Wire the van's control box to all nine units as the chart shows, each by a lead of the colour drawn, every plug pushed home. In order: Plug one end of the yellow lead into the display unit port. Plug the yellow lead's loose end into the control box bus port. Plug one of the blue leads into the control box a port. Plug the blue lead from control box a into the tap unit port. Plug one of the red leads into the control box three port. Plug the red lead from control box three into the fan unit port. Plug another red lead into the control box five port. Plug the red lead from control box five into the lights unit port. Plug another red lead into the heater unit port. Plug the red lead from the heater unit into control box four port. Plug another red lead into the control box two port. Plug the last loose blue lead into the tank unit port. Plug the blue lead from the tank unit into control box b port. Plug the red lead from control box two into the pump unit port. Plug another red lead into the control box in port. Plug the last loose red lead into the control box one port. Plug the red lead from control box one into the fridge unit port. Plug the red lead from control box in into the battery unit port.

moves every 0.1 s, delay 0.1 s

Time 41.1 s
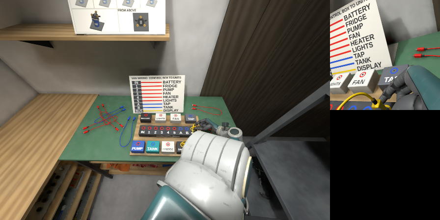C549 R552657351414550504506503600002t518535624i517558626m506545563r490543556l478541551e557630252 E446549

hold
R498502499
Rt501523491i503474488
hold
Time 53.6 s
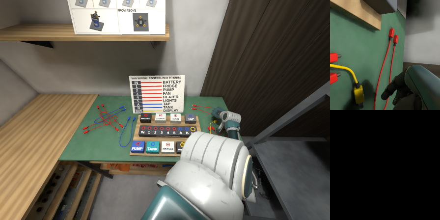C549 R602666378556576534440509580014t515527624i515567626m507544574r490540566l479539560e568625266 E446549

R498499500506516502500
R498499500504512501500
R498500499502506500500
hold
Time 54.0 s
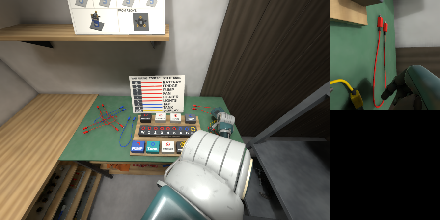C549 R601666378561575527459501591014t515527624i515567626m507544574r490540566l479539560e556632267 E446549

hold
hold
R496503497504501501500
R493506495508503502500
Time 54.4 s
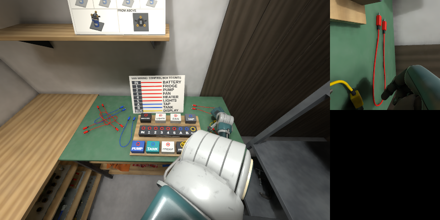C549 R601666378561575526460500592014t515527624i515567626m507544574r490540566l479539560e555632267 E446549

R492508493510504503500
R492509493511503503500
R493512493511503503500
R493513494510503503500
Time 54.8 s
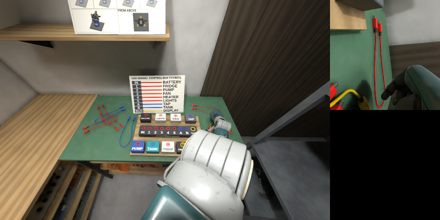C549 R599669376559573534465486593014t515527624i515567626m507544574r490540566l479539560e549634262 E446549

R495513497506502502500
R498511498
R499506500
hold
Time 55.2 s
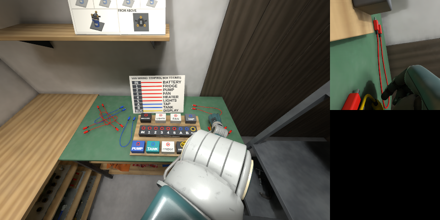C549 R597675374558571539468476592014t515527624i515567626m507544574r490540566l479539560e547635259 E446549

hold
Rt500502500i500496499
Rt500504500i500494499
Ri500494500
Rt500504500
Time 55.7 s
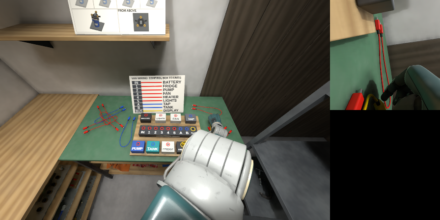C549 R597675374558571539468476592012t515528624i515565625m507544574r490540566l479539560e547635259 E446549

Rt500504500i500496500
Rt500499500i500498500
Rt501508498i502489497m500500499r500500499l500500499
R500499499t502518494i503481493m500500497r500500497l500500497
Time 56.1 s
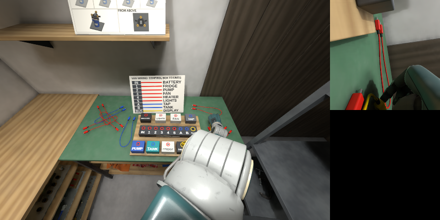C549 R597675375558571539468476592007t515531624i515561626m507544574r490540566l479539560e547635259 E446549

R500494499t503525490i504476489
R499487499m500500497r500500497l501500497e498501502
R499481499t504525491i504475489m500500497r500500497l501501498e497502502
R499478500t506515496i498482493m500500497l501501498e498501502
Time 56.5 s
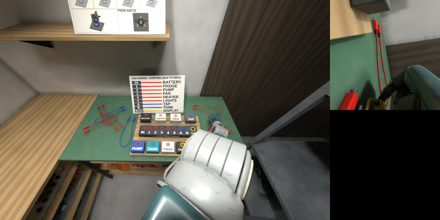C549 R597673374558571539468476592001t512535623i521558625m507544571r490540563l479539557e546635259 E446549

R499485500t508508498i497487495m500500497r500500497l500500498e500500503
Rt509509498i501487495m500500497l500500498e501500502
Rt507511497i502488496m500500497r500501497l500500498
Rt504512497m500500497l500501498
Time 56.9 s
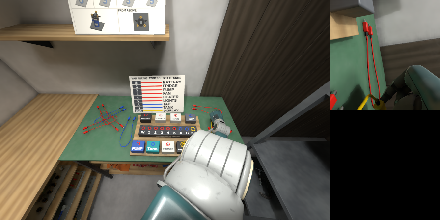C549 R597667374558571539468476592004t515532624i516558625m507544567r490540560l479540554e546635259 E446549

hold
R499499499t501513496m500501497r499501498l500501498
R499497499
R498487497499497500500
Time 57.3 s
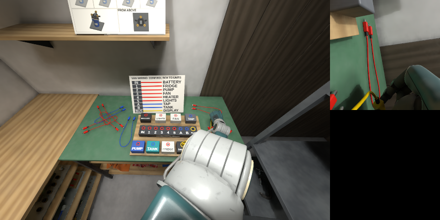C549 R597667374558571539468476592004t517532624i516559626m507544564r490541557l479541552e546635259 E446549

R497476495499494500500t501512496r500502499
R495471489499489499500t501513496i502486495l500501500
R492473482498484499500t501512496i502487495e540478473
R489478477497482498500t502513496i502486495e543472469
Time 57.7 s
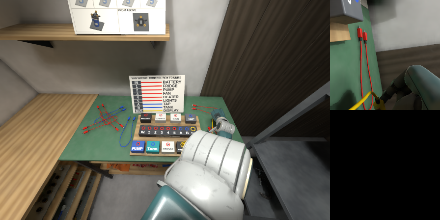C549 R596658372555571543460478589004t516533624i516559626m507545562r490543556l478542551e554632253 E446549

R486483475497481498500t502516495i503483493e542467468
R484488473497481498500t502519494i503481492
R484491473497482499500t503521492i504478490
R485493476495483502500t503524491i504476489
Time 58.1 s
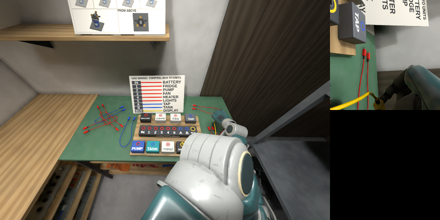C549 R590651362544572553437483575004t516533624i517558625m507545562r490543556l478542551e570619240 E446549

R486494480492485505500t503527489i505474487
R487495485489487508500
R489496488487489509500t504526489
R490496490486490509500e517487513
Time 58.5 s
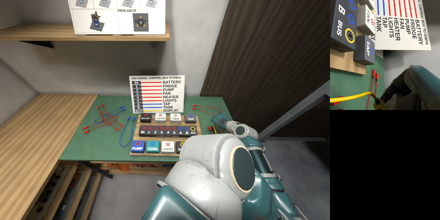C549 R583648354527580553422486561003t515534624i516558625m507545562r490543556l478542551e581606235 E446549

R489496490486490508500t505523491i504477489e510497516
R488495491486490507500t505520493i503479491e508501518
R488496492485490507500t505522492i504478490e506503521
R488496493485491507500t505525490i505475488e506503524
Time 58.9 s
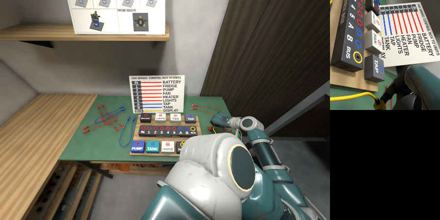C549 R578647349510592538415488552003t515534624i516558625m507545562r490543556l478542551e586603240 E446549

R487496494485491506500t504526489i505474488e503506525
R487497494485490506500t504523491i505477490e500510528
R486497495485490506500t503519493i503480492e503506530
R485496497485490505500t504522492i504478490e508497530
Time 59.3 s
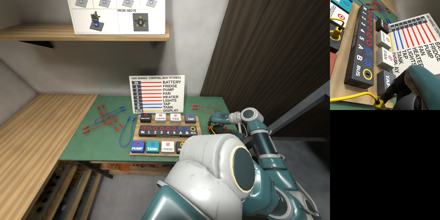C549 R573646345496598517410489541003t515534624i516558625m507545562r490543556l478542551e587606250 E446549

R484497499485490504500t504520493i504479491
R484498500484490504500t502512496i502487495
R484498501484490503500t503510497
R483498503485490503500
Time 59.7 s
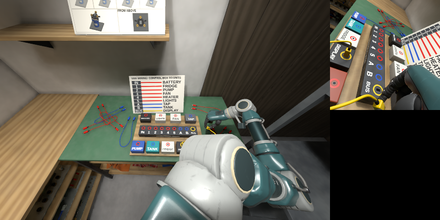C549 R566645343488599493405490530003t515534624i518558626m507545562r490543556l478542551e591604262 E446549

R483499505485490503500t503511497i502488496
R483499507485490503500e502489542
R484500509485490502500e500487544
R484502510484490501500e495490546
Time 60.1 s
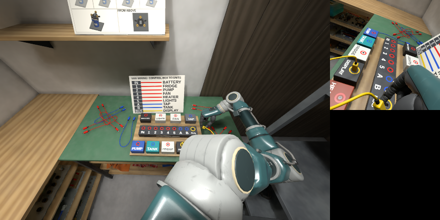C549 R559644344486594468402491517004t516533624i516558625m507545562r490543556l478542551e592600278 E446549

R484503510484490501500
R485504511485490501500t502515495i502485494e486492547
R486506511485490501500t502518494i503482493e485484550
R486510512484491500500t502520493i503480492e480481553
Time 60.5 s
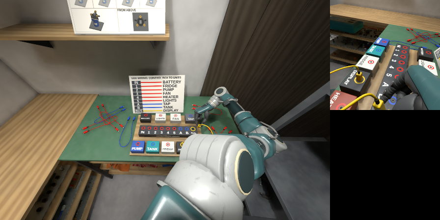C549 R553645348491583445400491503004t516533624i516558625m507545562r490543556l478542551e589596297 E446549

R488515512484493500500t503523491i504478490e471489550
R493516508490496500500t503525490i504475488e474497536
R496515504496498499500t503526489i505474487e481500521
R499509499e490501511
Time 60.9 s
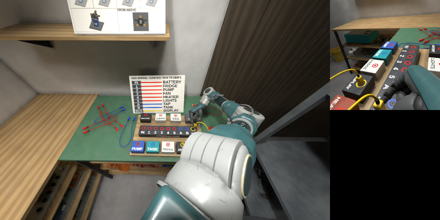C549 R549651352497569428401490495003t516534624i516558625m507545562r490543556l478542551e580591316 E446549

Rt503518493i503481492
R500500498t503510497i501488496
hold
R499499498
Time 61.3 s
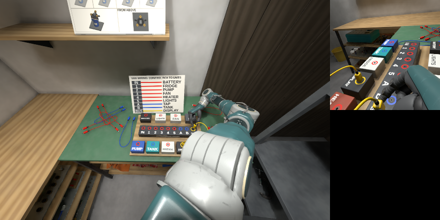C549 R549653352498569427401491494003t515534624i519558626m507545562r490543556l478542551e577591319 E446549

hold
hold
hold
hold
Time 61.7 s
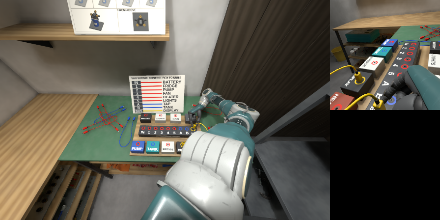C549 R549653352498569427401491494004t516533624i516558625m507545562r490543556l478542551e578591318 E446549

R500499497
hold
R500499497
hold
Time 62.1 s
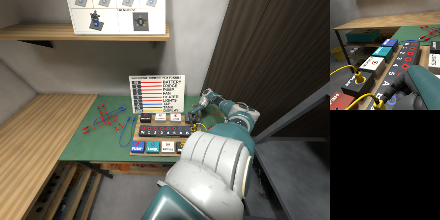C549 R549653352498569427401491494004t516533624i516558625m507545562r490543556l478542551e578591318 E446549

hold
hold
R497505500497497498500
R495509501495495496500
R496506502496496497500
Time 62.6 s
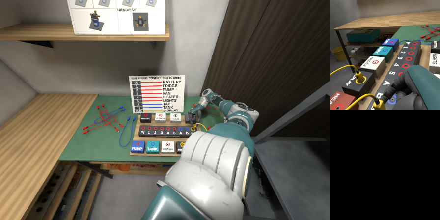C549 R549655352500567426401492492004t516533624i516558625m507545562r490543556l478542551e576591320 E446549

R498503499
R500503497
R500503497
R500502498
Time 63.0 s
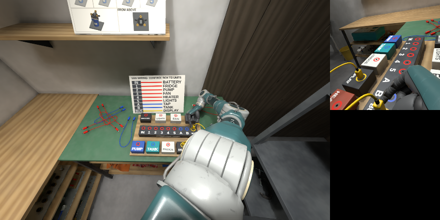C549 R548657353505564424401494489004t516533624i516558625m507545562r490543556l478542551e571594322 E446549

hold
Rt500513496i502486495
Rt501516495i503484494
R500500497501500500500t501521492i504479490
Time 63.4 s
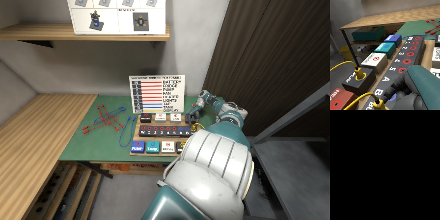C549 R548658353505564424401494489004t517533624i516558625m507545562r490543556l478542551e571594323 E446549

R501499496504500503500t502527489i505473487
R501499495506499505500t502530487i505470484
R501500496t503532485i506469483
R500502497t503529487i505472485
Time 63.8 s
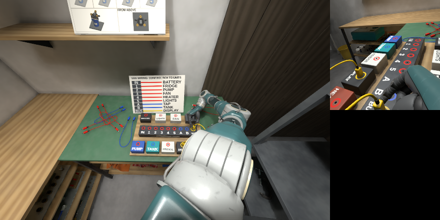C549 R548658352503568427401491488003t516533624i517557625m507545562r490543556l478542551e573593321 E446549

R499503497t503532485i506469483
R499504497
R500503498
R500504498
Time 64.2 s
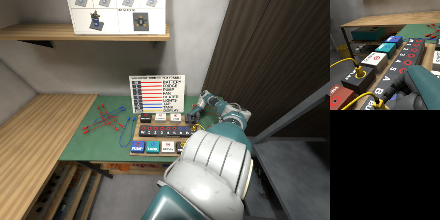C549 R548659352502569427401491488002t517534624i516557625m507545562r490543556l478542551e573594321 E446549

R500505497
R500505497501500500500
R500506497
R500507496500500500500
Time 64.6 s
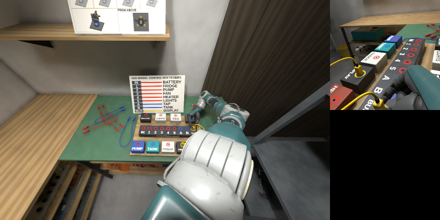C549 R549659353502569428401490488002t517534624i516558625m507545562r490543556l478542551e572594322 E446549

R500506496
R500505497
R500505497t500531486
hold
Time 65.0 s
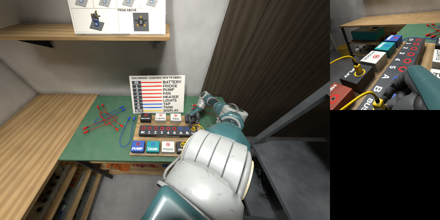C549 R549661353502569427401490488002t518534623i516558625m507545562r490543556l478542551e571595322 E446549

hold
Rt500529487i506469484
R500501496t499515495i502484494
R500498496t500499500i500500501
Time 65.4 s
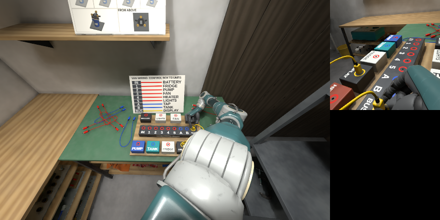C549 R549660353502569427401490488002t518534623i516558625m507545562r490543556l478542551e571595322 E446549

Ri500501500
R500498498t501498500i501501500
R499492503i500501499
R498482509t500497500i500502499
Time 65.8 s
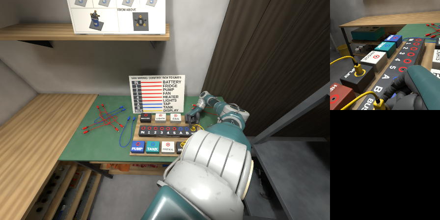C549 R548660353502569427401490488006t518532624i516561626m507545562r490543556l478542551e572595321 E446549

R495468513502500500500t499495500i499506499m500500502r500499502l500500502e504477511
R491457513504501500500t498496500i499505500m500499507r500498506l501498505e514467507
R484454510507502500500m500499505r500498504l501496505
R477457506511502501500m500499507r500497504l501498505
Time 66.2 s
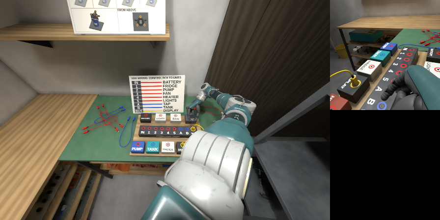C549 R546646359502572431401491488013t516528624i515566625m507544567r490541560l478541554e575586324 E446549

R468464505515503501500m499500505r500498503l500500503
R460472505517504501500t499500501m499500505r500499503l500500503
R454480505517504501500
R451488505517504500500m500500502r500500502
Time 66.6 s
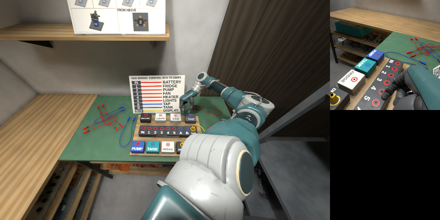C549 R530632363498586449401493490013t515527624i515566625m506544573r490539563l478539559e583579319 E446549

R449496506518504500500
R449502506518504501500r500501501
R450506505518504500500r500501501
R450508505518505500500r500501501
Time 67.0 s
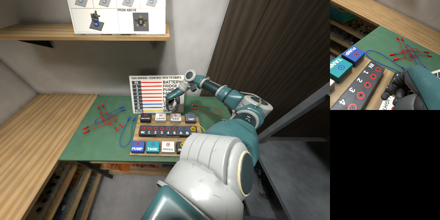C549 R509631367497596473400495494013t515527625i515566625m506544574r490540565l478539559e583580319 E446549

R450510505519505500500
R452512505519504499500e488484518
R461512504515504499500e488479519
R471509503511503500500
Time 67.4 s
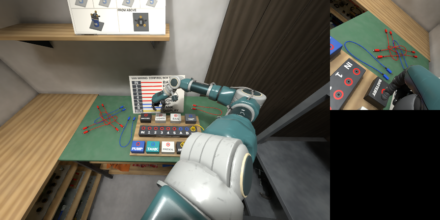C549 R488636370498600499400498499013t515527625i515566625m506544574r490540566l478539559e578576325 E446549

R477508502509502500500
R480508502509502500500e486483515
R480509503509503499500e488501509
R478510503510503499500e488527502
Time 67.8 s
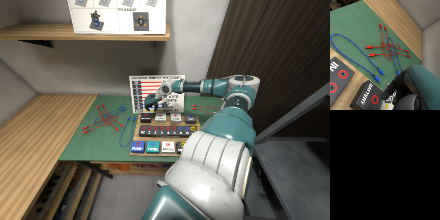C549 R478639372499599512400498502013t515527625i515566625m506544574r490540566l478539559e573566333 E446549

R474510503511502500500
R473511502511503499500
R466515503513504498500
R458519505516504498500
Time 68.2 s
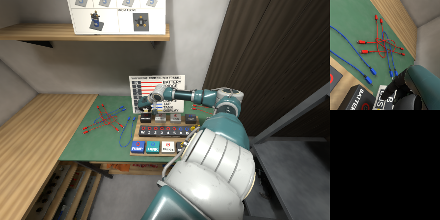C549 R465644374501596528400499506013t515527625i515566625m506544574r490540566l478539559e566581333 E446549

R455522505518504498500
R455523505519505497500
R456526505519505497500
R458529505518505497500
